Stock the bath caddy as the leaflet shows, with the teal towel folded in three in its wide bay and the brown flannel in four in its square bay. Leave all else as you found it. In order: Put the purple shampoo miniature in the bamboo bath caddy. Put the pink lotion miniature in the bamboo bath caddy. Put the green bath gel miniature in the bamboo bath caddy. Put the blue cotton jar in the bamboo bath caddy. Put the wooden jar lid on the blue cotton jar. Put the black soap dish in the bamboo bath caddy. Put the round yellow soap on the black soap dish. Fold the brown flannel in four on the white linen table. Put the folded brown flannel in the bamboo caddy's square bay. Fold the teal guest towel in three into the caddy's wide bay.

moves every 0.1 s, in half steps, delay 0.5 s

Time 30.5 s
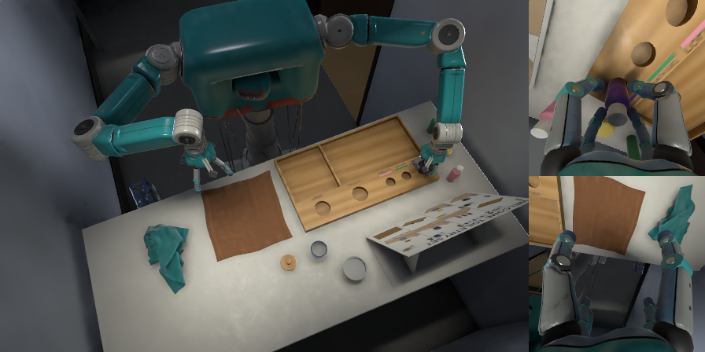C565 R442751372500600500403500523126t500427623i572500623m500572623r428500623e372718379 L626822407501600500402501482048t500531623i531500623m500469623r469500623e621727465

L584488478
L580510479
L568526482498500499500
L544532489
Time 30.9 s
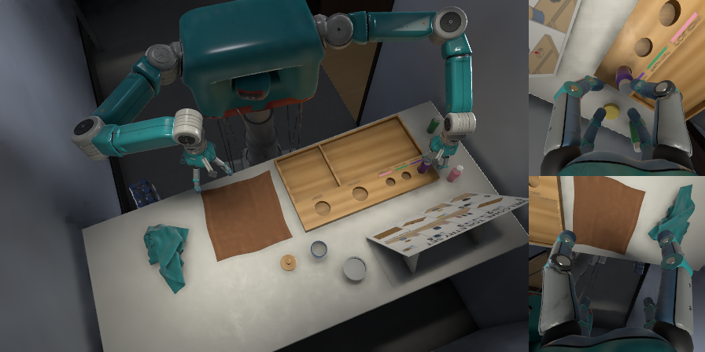C565 R442751372500600500403500523126t500427623i572500623m500572623r428500623e372718379 L632808406500600500402500481051t500532623i532500623m500468623r468500623e621721469

L524528496
L511518499
hold
hold
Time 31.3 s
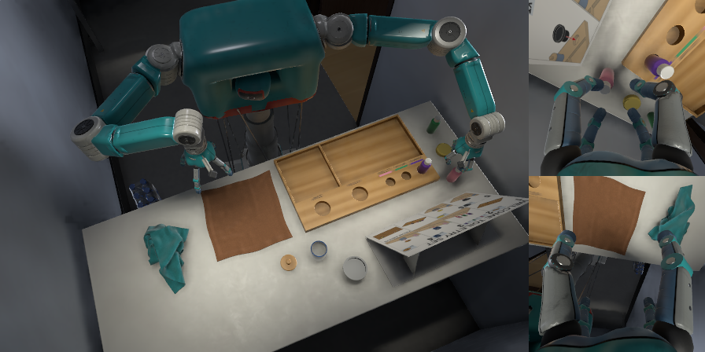C565 R442751372500600500403500523126t500427623i572500623m500572623r428500623e372718379 L649806401499600500402499481051t500532623i532500623m500468623r468500623e620725463

hold
L498518503
L496538505
L498558503
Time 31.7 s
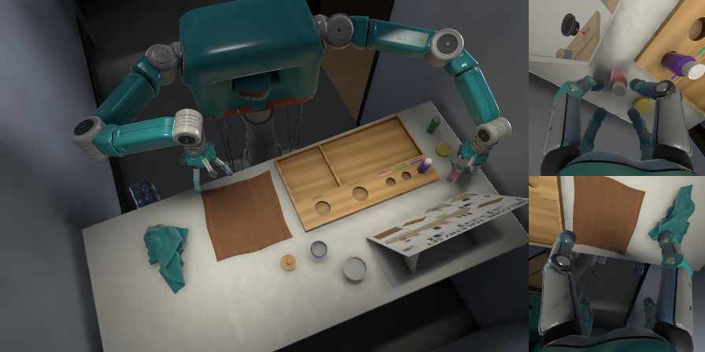C565 R442751372500600500403500523126t500427623i572500623m500572623r428500623e372718379 L654811400500600500402500481051t500532623i532500623m500468623r468500623e619731457

L499566502
L499552502
L499530502
L500512500
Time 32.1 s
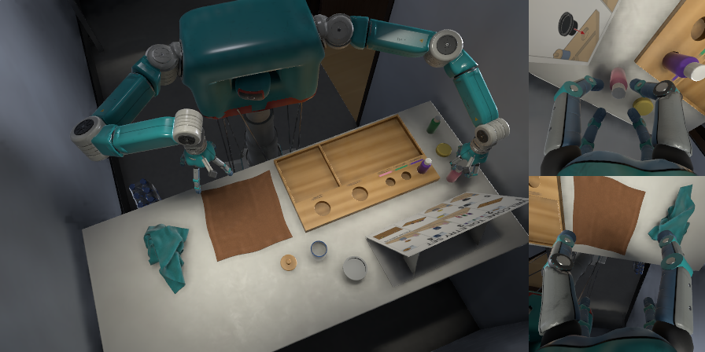C565 R442751372500600500403500523126t500427623i572500623m500572623r428500623e372718379 L654814400500600500402500481051t500532623i532500623m500468623r468500623e619731457

hold
hold
hold
Lt500495500i495500500m500505500r504500500
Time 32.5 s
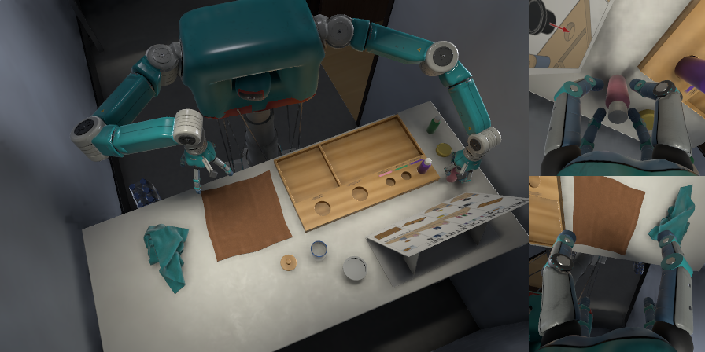C565 R442751372500600500403500523126t500427623i572500623m500572623r428500623e372718379 L653826400500600500402500481051t500532623i532500623m500468623r468500623e618739454

hold
Lt500495500i495500500m500505500r504500500
Lt500495500i495500500m500505500r504500500
Lt500495500i495500500m500505500r504500500
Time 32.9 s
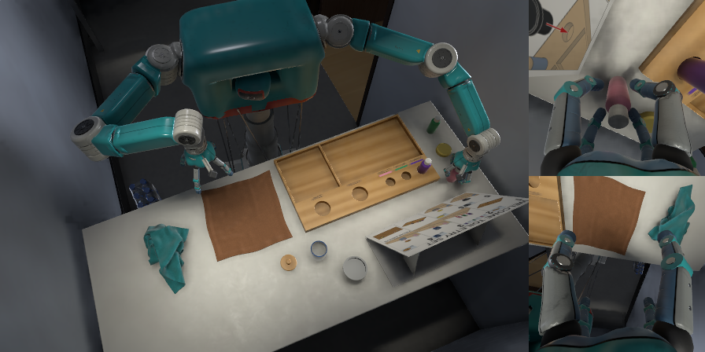C565 R442751372500600500403500523126t500427623i572500623m500572623r428500623e372718379 L653826400500600500402500481051t500532623i532500623m500468623r468500623e617740454

Lt500495500i495500500m500505500r504500500
Lt500495500i495500500m500505500r504500500
Lt500495500i495500500m500505500r504500500
Lt500501500i495500500m500501500r504500501
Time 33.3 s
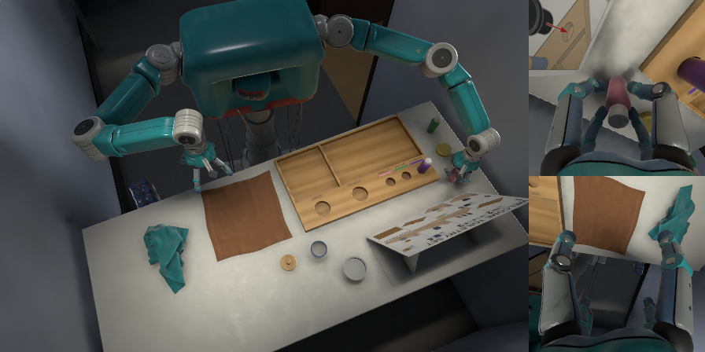C565 R442751372500600500403500523126t500427623i572500623m500572623r428500623e372718379 L653826400500600500402500481040t500527623i527500623m500473623r472500623e617740454

Lt500501499i494500499r499500500
Lt500494498i495500498m500507497r505500498
Lt500487495i485500492m500518492r516500493
Lt500485494i481500490m500521490r520500491
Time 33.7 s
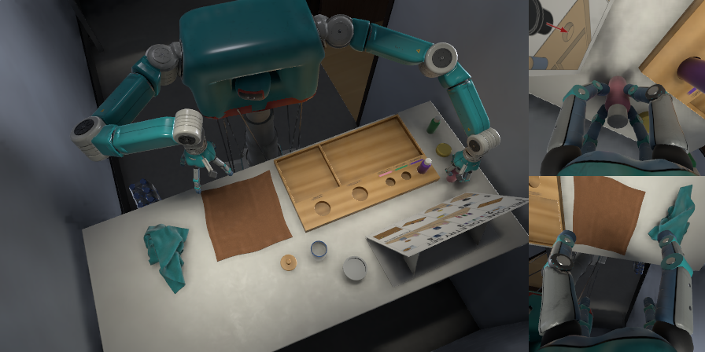C565 R442751372500600500403500523126t500427623i572500623m500572623r428500623e372718379 L653826400500600500402500481030t500521624i521500623m500478624r476500623e617740454

hold
hold
hold
L496486502
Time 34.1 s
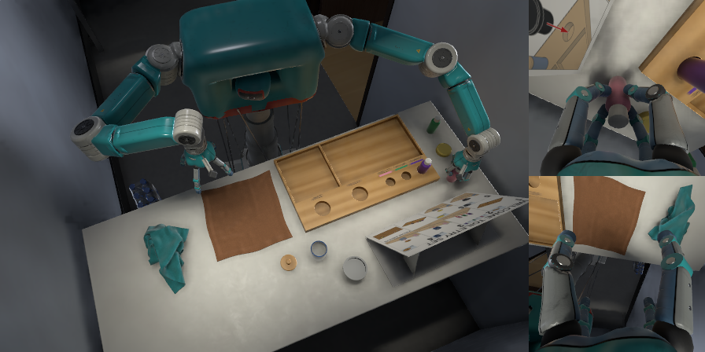C565 R442751372500600500403500523126t500427623i572500623m500572623r428500623e372718379 L653826400500600500402500481029t500521623i519500623m500478623r476500623e617740454

L490468500
L470456489
L446454478
L422470469e503464500
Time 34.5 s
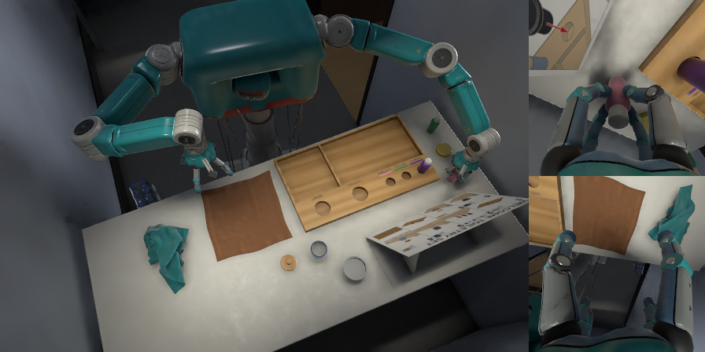C565 R442751372500600500403500523126t500427623i572500623m500572623r428500623e372718379 L653826400500600500402500481027t500520623i518500623m500479623r477500623e617740454

L407488462t500484492i480500489m500522488r521500489e498478486
L402496466502500501500t500483491i478500487m500525487r523500488e496486486
L399500476t500481490i476500486m500527485r525500487
L396502496
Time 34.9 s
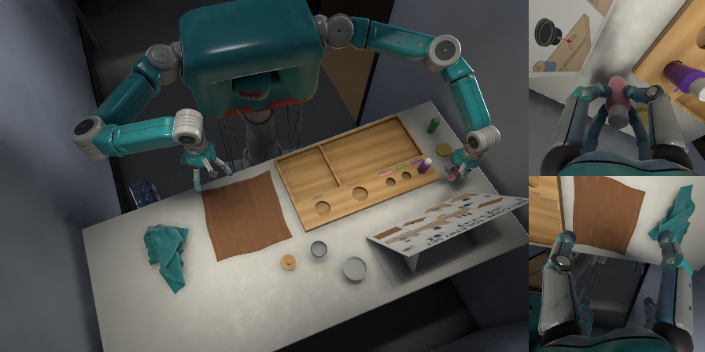C565 R442751372500600500403500523126t500427623i572500623m500572623r428500623e372718379 L649819398500600500402500481027t500520623i518500623m500479623r477500623e619735456

L396502515
L399500524
L402502527
L424502522
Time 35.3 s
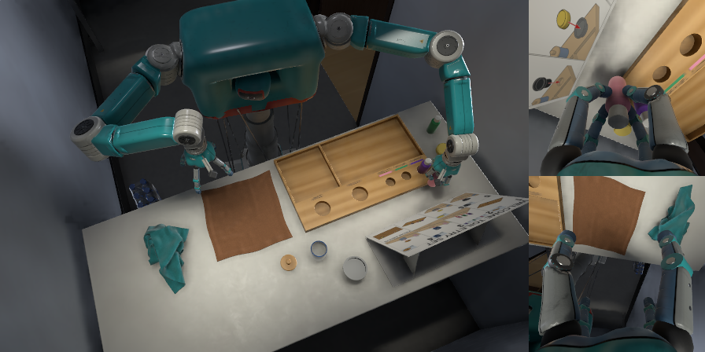C565 R442751372500600500403500523126t500427623i572500623m500572623r428500623e372718379 L628816390500600500402500481027t500519623i518500623m500480623r478500623e619729455

L449502516
L474502507
L492502504502500501500
hold
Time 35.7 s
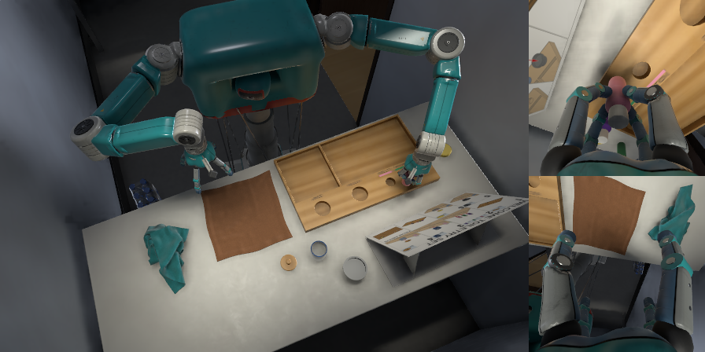C565 R442751372500600500403500523126t500427623i572500623m500572623r428500623e372718379 L606816393500600499402500482026t500519623i518500623m500480623r478500623e619727455

hold
L500502500
L500506500
L500510497
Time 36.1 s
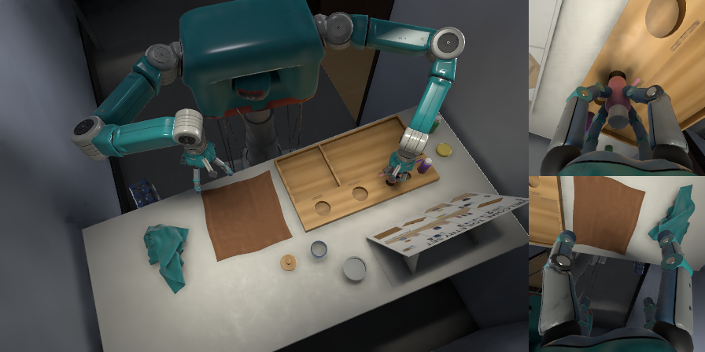C565 R442751372500600500403500523126t500427623i572500623m500572623r428500623e372718379 L596816396500600499402500481026t500519623i518500623m500480623r478500623e619727455

L500512497
L500512500
L500510503
L499510502
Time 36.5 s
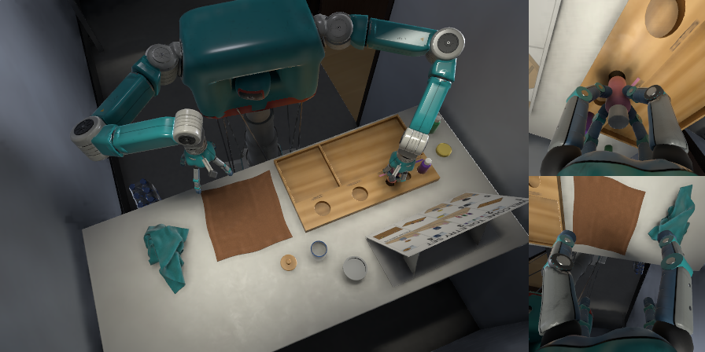C565 R442751372500600500403500523126t500427623i572500623m500572623r428500623e372718379 L596816395499600500402499481026t500519623i518500623m500480623r478500623e619727455

L500512500
L500512500i477499486r525499487
L499512502t500481489i477499486r525499487
L499512502i477499486r525499487
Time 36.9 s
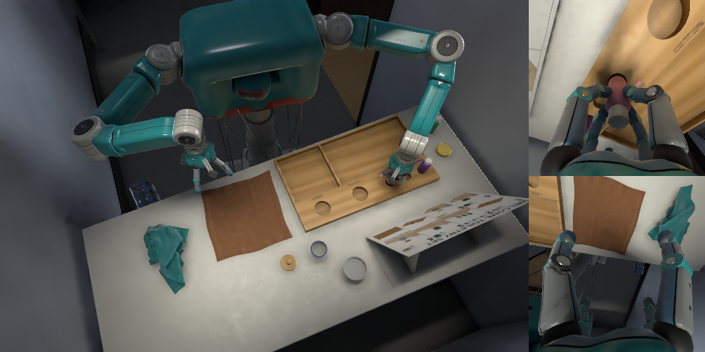C565 R442751372500600500403500523126t500427623i572500623m500572623r428500623e372718379 L596818395499600500402499481026t500519623i518500623m500480623r478500623e618729454

L499512502i477499487r525499487
L500512503t500481490i477499487r525499487
L502512501i477499487r525499487
L500510500i477499487r525499487
